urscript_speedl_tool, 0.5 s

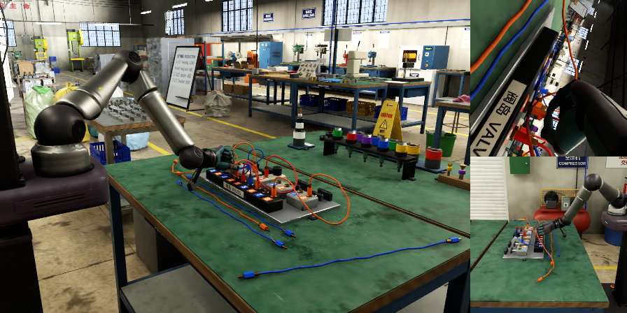R 14 418 1333, 91 33 25, -27 0 96, 0, tips 17 37 107, 19 53 109, 7 45 62, -10 43 56, -22 41 51. Base. Camera 510, 0 27 96, 100 0 0

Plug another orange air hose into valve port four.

speedl(in_tool([0.022, -0.008, 0.006, 0.00, 0.00, 0.00]), a=5)
rq_move(254)
set_thumb([0.000, 0.000, 0.000])
set_index([0.002, -0.002, -0.002])
set_middle([0.000, 0.000, 0.000])
set_ring([0.000, 0.000, 0.000])
set_little([0.000, 0.000, 0.000])
set_base([0.000, 0.000, 0.000])
